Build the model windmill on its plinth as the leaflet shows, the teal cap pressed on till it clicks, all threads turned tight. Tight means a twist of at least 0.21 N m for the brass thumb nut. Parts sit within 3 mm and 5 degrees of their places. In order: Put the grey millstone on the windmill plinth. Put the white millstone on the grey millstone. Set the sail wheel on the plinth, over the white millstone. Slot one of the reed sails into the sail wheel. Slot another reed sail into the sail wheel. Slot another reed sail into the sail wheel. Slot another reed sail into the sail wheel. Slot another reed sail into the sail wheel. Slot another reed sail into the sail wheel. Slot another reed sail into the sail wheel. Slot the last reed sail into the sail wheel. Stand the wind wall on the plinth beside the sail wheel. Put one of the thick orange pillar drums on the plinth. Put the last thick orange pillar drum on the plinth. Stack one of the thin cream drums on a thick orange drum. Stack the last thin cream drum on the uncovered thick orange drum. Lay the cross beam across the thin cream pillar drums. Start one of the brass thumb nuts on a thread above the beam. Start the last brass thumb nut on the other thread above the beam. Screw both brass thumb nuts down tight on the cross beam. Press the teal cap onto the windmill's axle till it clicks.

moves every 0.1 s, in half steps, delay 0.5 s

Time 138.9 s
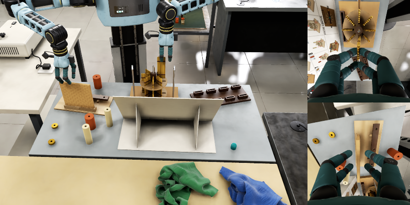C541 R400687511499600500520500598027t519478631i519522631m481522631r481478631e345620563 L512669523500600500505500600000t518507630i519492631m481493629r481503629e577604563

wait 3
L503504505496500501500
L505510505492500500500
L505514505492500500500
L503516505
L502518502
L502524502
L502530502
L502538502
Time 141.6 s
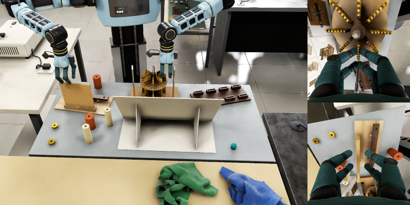C541 R400687511499600500520500598027t519478631i519522631m481522631r481478631e344620563 L513692523500600496505504600000t518507630i519492630m481493629r481503629e577613561

Rt500506500i500495500m500495500r500505500 Li500494500m500494501r500510501
Rt500501500i500498500m500495500r500505500 Lm500495501r500508501
Ri500501500m500501500r500505500 L502496502m500496501r500505501
Rt500506497i500493497m500494497r500506497 L500494502
Rt500516493i500480491m500481491r500518491 L500494502
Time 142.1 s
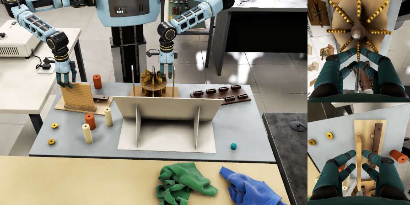C541 R399694511499600500520500598009t519488631i519514631m481514631r481486631e345620561 L513692523500600496505504600008t518512630i519487631m481489630r481507629e577613561

Rt500522488i500468481m500469481r500528482
Rt500523486i500465478m500466478r500531479 L502498502
Rt499523487i500466478m500467479
Rr500530480
hold
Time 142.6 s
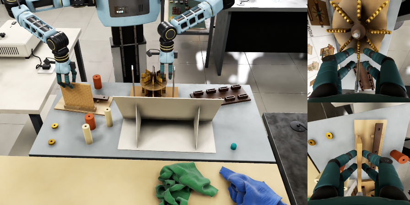C541 R399694511499600500520500598006t519491631i519513631m481513631r481490631e345620561 L513691523500600496505504600019t518517631i519482631m481483631r481517631e577613561

R502486502 L502488502i500501500
R500464502 L502468502
R510442500 L506438501500496500500
R529426500500498498500 L513404498500490500500
R564426495500496498500 L525390495502474500500
R603432486500494500500 L544394493504454501500e519458536
R633448480500494500500e564450382 L566422497506436501500
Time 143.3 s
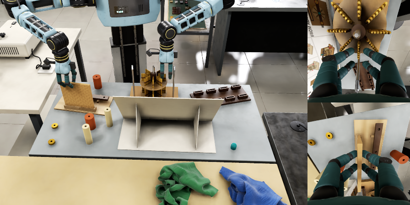C541 R399694511499600500519500598003t519492631i519512631m481511631r481492630e345620561 L513691523500600496505504600019t518517631i519482631m481483631r481517631e577612561

R651462479500494500500e587450373 L585456503506426501500
R659476481500492498500e602458378 L586488509506434501500
R663484482500492498500e619462385 L571506514504452499500
R663494482500492498500t500522488e633474396 L548512514502472498500
R661500479498492498500e638486411 L525508509500486498500
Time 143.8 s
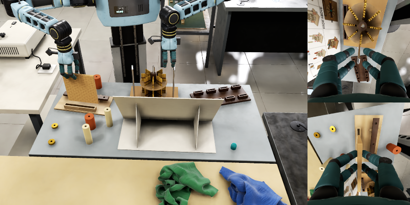C541 R408680509500600500518500598003t519492631i519512631m481511631r481492630e348616555 L516672522500600496491504600018t518518631i519483631m481483631r481517631e580606566

R659508479499492496500e645494427
R659512479499492496500
R655516480499492496500
R651518481
R632518484496496497500
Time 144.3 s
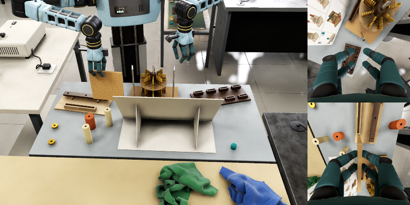C541 R445675504498600501512500599003t519492631i519512631m481511631r481492630e377605525 L533668523500600500450500587018t518518631i519483631m481483631r481517631e587606578

R600516487
R563514492496498497500
R529514496
R509516498
R500514500
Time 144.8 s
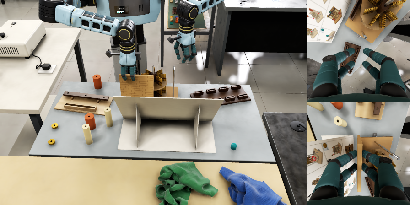C541 R475677499499600501507499600003t519492631i519512631m481511631r481491630e403607516 L534669523500600500449500586018t518518631i519483631m481483631r481517631e587606578

R498512500
R498508502
R498506502
R498504502500500498500
hold
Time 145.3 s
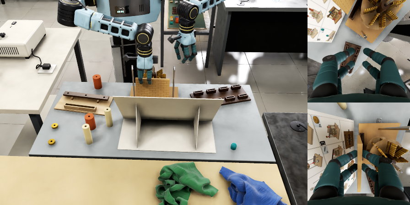C541 R489681497499600500506500600003t519492631i519512631m481511631r481491630e417610516 L534669524500600500449500586018t518518631i519483631m481483631r481517631e587606578

hold
hold
hold
hold
R495498503 L496498501
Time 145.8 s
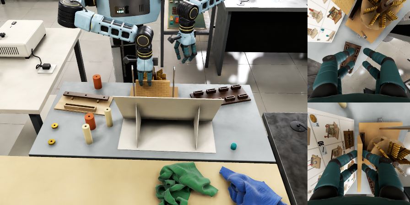C541 R490683497500600500505500600003t519492631i519512631m481511631r481491630e417611515 L534669523500600500449500586018t518518631i519483631m481483631r481517631e587606578

R493498503t500521489 L494498501
hold
hold
hold
hold
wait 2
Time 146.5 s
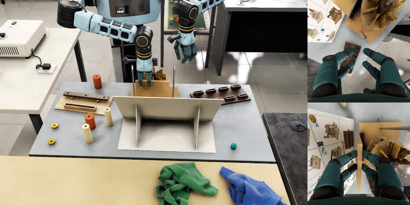C541 R489683497500600500506500600003t519492631i519512631m481511631r481491630e416611515 L533669523500600500449500586018t518518631i519483631m481483631r481517631e587606577

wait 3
R498502510502498500500
R498504520i500466477
R497506526502498500500
R497504524502498500500
R499504516
R498504510
R497504504
R498506502
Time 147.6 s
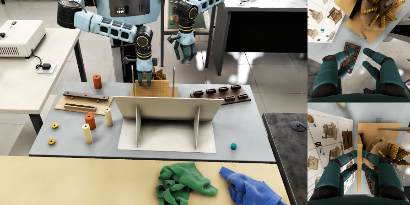C541 R489684499500600501505499600003t519492631i519512631m481511631r481491630e416612515 L533669523500600500449500586018t518518631i519483631m481483631r481517631e587606577

R498506502
R498506502
R498512502
R498520502
R498524502
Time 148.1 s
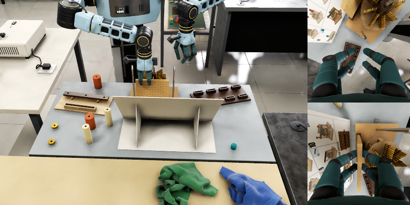C541 R489686501499600502504498600003t519492631i519511631m481511631r481491630e416612515 L533669523500600500449500586018t518518631i519483631m481483631r481517631e587606577

R498524502
hold
hold
R497500504
hold
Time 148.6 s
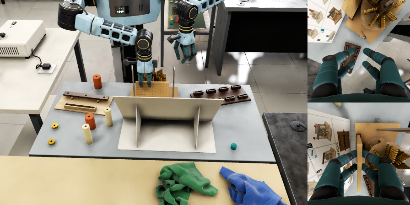C541 R489689501499600502504498600003t519492631i519511631m481511631r481491630e417614515 L533669523500600500449500586018t518518631i519483631m481483631r481517631e587606577

hold
hold
Rt500511495i500481490m500482491r500517491
R498498502t499500500i500500499m500501500r500501500
R498494502t500498500i500502500m500502500r500498500
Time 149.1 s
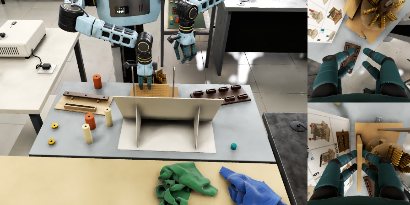C541 R489691501499600502504498600003t519492631i519511631m481511631r481491630e417615515 L533669523500600500449500586018t518518631i519483631m481483631r481517631e587606577

R498490502t500496500i500504500m500504500r500496500
R498472502500498502500t500490500i500507500m500507500r500491500
R494454501500492502500t500490500i500507500m500507500r500491500
R476440495500474508500t500494500i500503500m500503500r500494500
R451436488500456512500
R424446483496434520500
R407462477493420523500
R397480475489412524500e444466507
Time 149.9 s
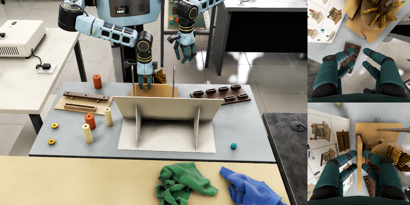C541 R489690501499600502504498600013t519487631i519516631m481516631r481487631e417614515 L533669523500600500449500586018t518518631i519483631m481483631r481517631e587606577

R396496477487410524500e439474508
R400508478483410523500
R402516480482408521500
R406524481478408518500
R408532482476408516500
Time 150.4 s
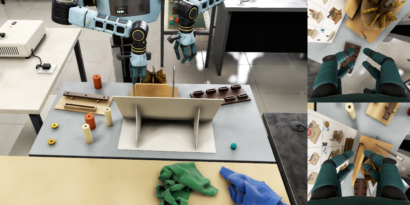C541 R478678498490599497469500595023t519481631i519520631m481519631r481481631e410607516 L533669523500600500449500586018t518518631i519483631m481483631r481517631e587606577

R412540482475410511500
R414546483474410507500
R417554485473410503500e367552565
R419560486474410499500e358582588
R417572485473410495500e362592609
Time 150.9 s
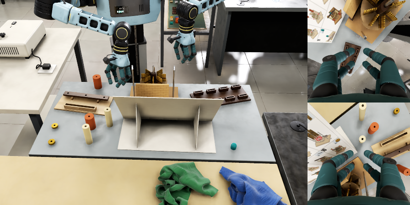C541 R457679492484595474416500554023t519481631i519520631m481519631r481481631e394603518 L533669523500600500449500586018t518518631i519483631m481483631r481517631e587606577

R416582483473410491500e383582624
R417594485476414489500e414566611
R422598484478422487500e450548578
R435584487484442489500e477532542
R453564489487462491500e493514513
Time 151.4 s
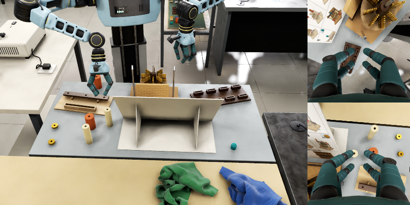C541 R438691487509587451402501482023t519481631i519519631m481519631r481481631e362615534 L533669523500600500449500586018t518518631i519483631m481483631r481517631e587606577

R475538491493482495500e503508496
R489522496496492497500
R498510500
hold
hold
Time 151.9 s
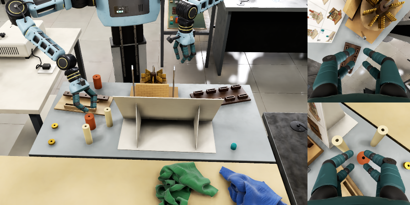C541 R424709484542578453425501434022t519481631i519519631m481519631r481481631e351624549 L533669523500600500449500586018t518518631i519483631m481483631r481517631e587606577

hold
hold
hold
R502498502
R504498503
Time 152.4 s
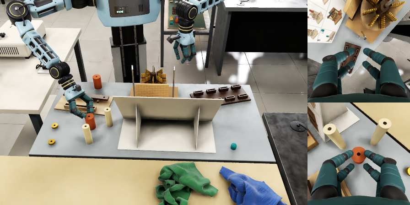C541 R421715483548575455431500427023t519481631i519519631m481519631r481481631e351626549 L533669523500600500449500586018t518518631i519483631m481483631r481517631e587606577

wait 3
R500500502t500494500i500506500m500506500r500494500
Rt500482500i500518500m500518500r500482500
Rt500476500i500524500m500524500r500476500
Rt500482500
hold
hold
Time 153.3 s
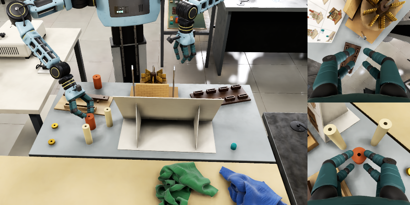C541 R421715483548575455431500428023t519480631i519520631m481519631r481481631e351626549 L533669523500600500449500586018t518518631i519483631m481483631r481517631e587606577

hold
R502500502
hold
hold
hold
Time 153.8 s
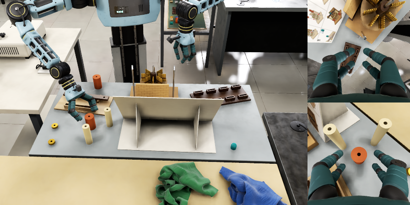C541 R421715483548575455431500428071t519456631i519543631m481543631r481457631e351626549 L533669523500600500449500586018t518518631i519483631m481483631r481517631e587606577

R500520500t500511500i500488500m500488500r500512500
R502542498
R502546500t500511500i500488500m500488500r500512500
R502534502t500512500i500488500m500488500r500512500
R500518502t500512500i500488500m500488500r500512500
Rt500503499i500496499m500496499r500504499
Rt500509497i500485496m500486496r500514496
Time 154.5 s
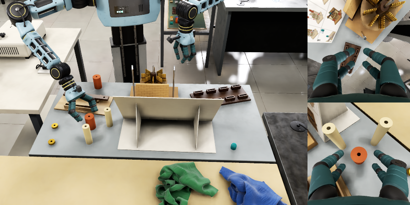C541 R422718482548575455431500428056t519464631i519537631m481536631r481464631e352627547 L533669523500600500449500586018t518518631i519483631m481483631r481517631e587606577

Rt500517493i500472489m500475490r500524490
Rt500523491i500465484m500469485r500531486
Ri500466485m500478489r500522490
Rt500524491i500463483m500486493r500514493
hold
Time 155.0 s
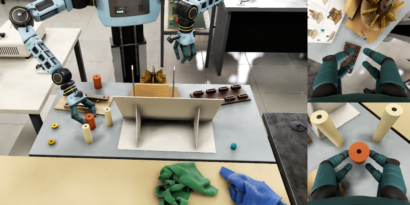C541 R422722482548575455431500428038t519474631i519527631m481524631r481476631e353630546 L533669523500600500449500586018t518518631i519483631m481483631r481517631e587606577

hold
R503476505500496500500 L487488516t500512500i500487500m500488500r500513500
R506452509500490500500e491468506 L468474528t500524500i500475500m500476500r500525500
R522418523500476502500e482458519 L439456551t500524500i500475500m500475500r500525500
R539396538500462500500e478462530 L415444569
R560386557500446500500 L396442581
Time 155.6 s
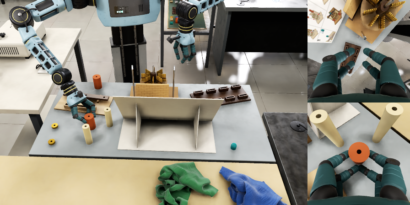C541 R422723482548575455431500428033t519476630i519525631m481505625r481494625e353630546 L533669523500600500449500586018t518518631i519483631m481483631r481517631e587606577

R576384568500434498500 L383450585
R587388575500426498500 L375464585499504506500
R593392578500422498500 L367480582498508512500e438458441
R595396578500422498500 L364496577494514519500e432464442
R596398578500422498500 L363512573491516525500
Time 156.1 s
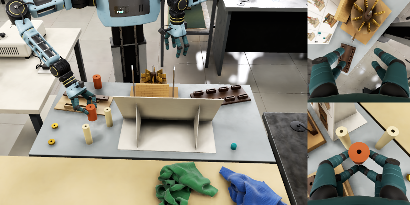C541 R427706488554576465446499416033t519476630i519525631m481505625r481494625e349623551 L519660533501600499449501586069t518543631i519458631m481457631r481543631e584600574

R596398578502426498500 L363530564488520528500
R598400579502430498500e551466429 L364546556487524532500
R597404575502438498500e557462428 L366564547489526536500
R594410570500446498500e563462431 L370576539490526539500
R576428558500462498500 L378590531492528539500
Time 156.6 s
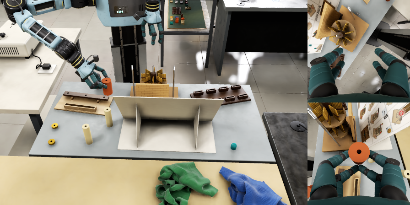C541 R444686502565576494492499400033t519476630i519525631m481505625r481494625e350620550 L494656548495600496454501589071t518544631i519457631m481456631r481544631e573592564

R555450544500476498500 L383598524492528541500
R531476527500488498500 L389608514492526539500
R516498513 L394614507492526539500
R505510505 L402620501493524535500
R502512502 L409624494495522534500
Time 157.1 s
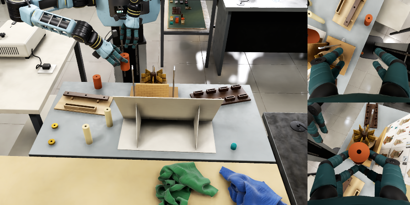C541 R464666518560576525538500407033t519476630i519525631m481505625r481494625e360613536 L464668558472596490469501595071t518544631i519457631m481456631r481544631e553592549

R502510502 L418626490496518530500
R502508502 L429620488497516526500
R504506503 L447600489496512518500
L463572491498508512500
L480542496
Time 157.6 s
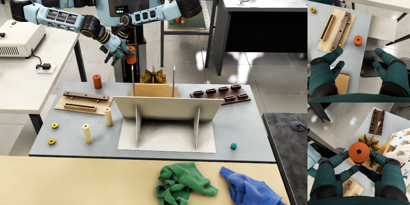C541 R469663523559575529545500411033t519476630i519525631m481505625r481494625e365611532 L440692559447585494487499599071t518544631i519457631m481456631r481544631e536612539

R502500502
hold
hold
L502500500
hold
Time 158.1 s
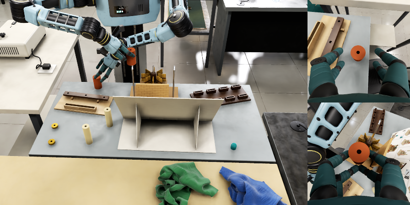C541 R469664523559575529545500411033t519476630i519525631m481505625r481494625e365612531 L426714556435576499497499600071t518544631i519457631m481456631r481544631e528636540

hold
hold
L504500501
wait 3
R503504505
R505512505
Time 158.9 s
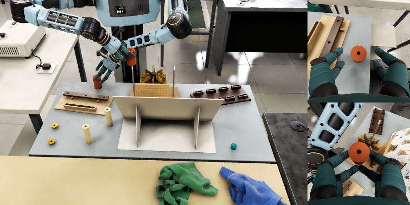C541 R469665522559575529545500411033t519476630i519525631m481505625r481494625e365612531 L426715556435576499497500600071t518544631i519457631m481456631r481544631e528637541

R505516505
R503516505
R502518502
R502524502
R502530502
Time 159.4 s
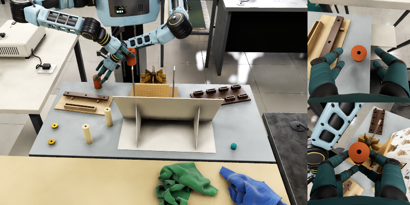C541 R469665523559575529545500411033t519476630i519525631m481505625r481494625e365612531 L426715556435576499497500600071t518544631i519457631m481456631r481544631e528637541

R501534504498500502500
R499540504
R502550502e510510492
R502572502500500500500
R502594502
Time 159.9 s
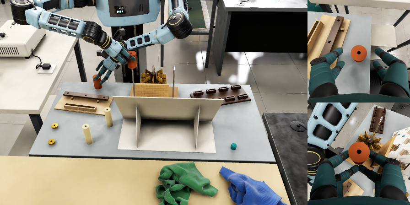C541 R470670523559575530545500411033t519476630i519525631m481505625r481494625e366614531 L426715556435576499497500600071t518544631i519457631m481456631r481544631e528637541

R500608502
R499612504
R499612504e525548487
R501610504e527548487
R502602502e527546489
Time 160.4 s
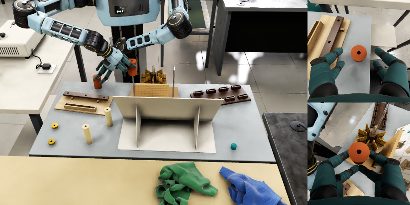C541 R470681523559576529545500411033t519476630i519525631m481505625r481494625e368617529 L426715556435576499497500600071t518544631i519457631m481456631r481544631e528637541

R502590502t500523492i500463482e524544493
R500568502
R500546502
hold
R502508502
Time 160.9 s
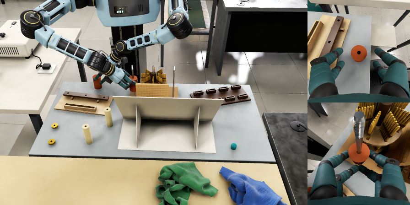C541 R470706523559575530545500411033t519476630i519525631m481505625r481494625e372627527 L426715556435576499497500600071t518544631i519457631m481456631r481544631e528637541

hold
hold
Rt500518495i500471489m500490495r500510495 L504522503t500493500i500506500m500505500r500495500
R502498502t500506499i500490498m500497499r500504499 L503542505t500487500i500512500m500511500r500488500
Rt500499500i500501500m500501500r500499500 L503548505t500488500i500512500m500511500
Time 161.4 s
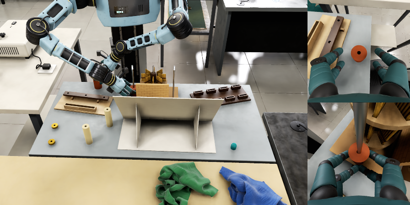C541 R470718523559575529545500411033t519476630i519525631m481505625r481494625e376634526 L426715556435576499497500600071t518544631i519457631m481456631r481544631e528637540

R502498502t500497500i500503500m500503500r500497500 L503536505t500488500i500512500m500512500r500488500e507540516
Rt500495500i500505500m500504500r500495500 L504520503t500488500i500512500m500512500r500488500e508528512
Rt500486500i500514500m500523504r500478504 Lt500490500i500512500m500512500r500488500e507512505
Rt500489500i500511500m500525505r500476505 Lt500501500i500502500m500506500r500494500
Rt500494500i500506500m500523504r500478504 Lt500502500i500500499m500506500r500494500
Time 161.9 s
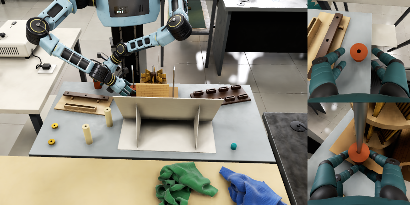C541 R469718523559576529545499411035t519475631i519526631m481506626r481493626e376634526 L427720556435576499497500600051t518533631i519465631m481464631r481536631e528642542

R500496502r500487502 Lt500493499i500510498m500507498r500493498
R502494502i500499500m500507501r500493501 Lt500483495i500524492m500520492r500480492
R502494502 Lt500476491i500535485m500530485r500470485
Rm500502500r500498500 Lt500476490i500537483m500527486r500473486
Rm500502500 Lt500476491i500538483m500516492r500484492
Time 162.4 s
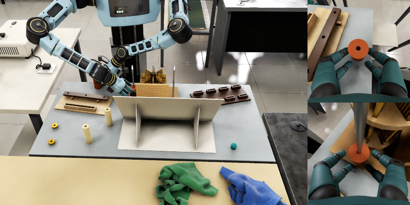C541 R470718523559576529545499411059t519462631i519538631m481526630r481474630e376634526 L427723556435576499497500600038t518526631i519472632m481476631r481523631e529645543

R502498502r500499500 Lt500479493i500535485m500512494r500488494
Lt500480493i500533486m500511495r500489495
Lt500481494i500532488m500509496r500491496
R497492495497500504500t500498500i500503500m500503500r500496500 L502486502t500483495i500529489m500507497r500493497
R487480481496502509500 L504466501i500528490m500506497r500494497
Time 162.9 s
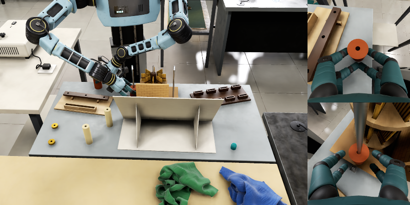C541 R470717523559576529545499411059t519462631i519538631m481536631r481464631e376634526 L427723556435576499497500600033t518523630i519474631m481494625r481505625e529645543

R471462460489504522500i500502500 L515436495t500484495i500527490r500495497
R454444436482506539500 L535404489t500485496i500526491m500505498r500496498
R441436417474510556500 L557384479i500525492m500504498e557392481
R434434403469512571500 L577378473t500486496r500496498e573372490
R430440392465516581500e536434481 L595384466500498500500i500524492m500503498r500497498e587362505
R427448385466516587500e584424470 L605392464500494502500m500503499r500497499e593360527
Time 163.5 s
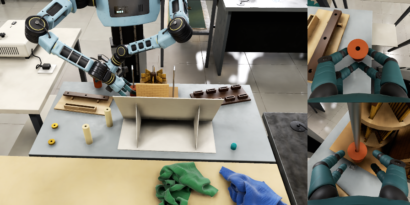C541 R468715521556578528544500410062t519461631i519539631m481539631r481461631e376632525 L427719556435576499497500600033t518523631i519474631m481494626r481506626e529644543

R424460381469516586500e596446468 L612400461500488500500t500487496i500523492m500502499r500498499e599362546
R422470378472514580500 L618408460500484500500i500523493e597364566
R420482378477512565500e574504478 L624414462500482500500
R416492377483508545500e544526484 L626420462500480500500e571358604
R414504381491504527500 L627426458500476500500e584402619
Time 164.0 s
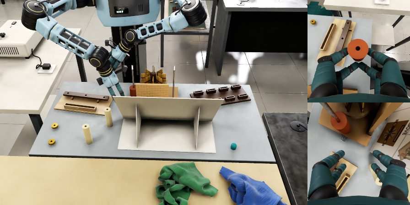C541 R454703501518598507537500407063t519461631i519540631m481539631r481460631e379615522 L442696550435576498496500600033t518523631i519474631m481493626r481506626e543622540

R415512387 L627430456500474500500e620486632
R426518402497500505500 L631438459500474500500e642570645
R445516426 L638446464502476500500e635616653
R467512453 L647454466502478498500e596614650
L650462465502478498500e562592639
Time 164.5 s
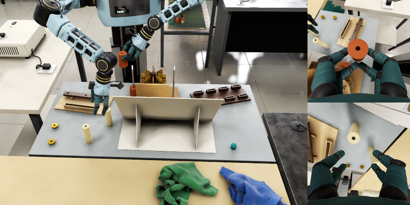C541 R434699471469595492528501404063t519461631i519540631m481540631r481460631e396611517 L471675540435575488482501598033t518523631i519473631m481493626r481507626e567589560

L646472466502480498500
L639480467502482498500
L622488469500486498500
L596494476500490498500
L562502484500492498500
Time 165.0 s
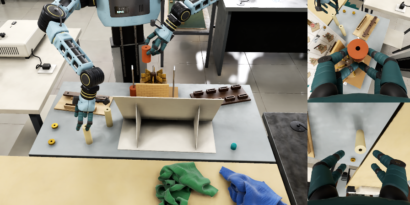C541 R423702456467594491528501404063t519461631i519540631m481540631r481460631e398617516 L498664532438575477466500594033t518523631i519473631m481493626r481507626e590603586

L532510494
L511514498
L502512500
L500510502
L500508502
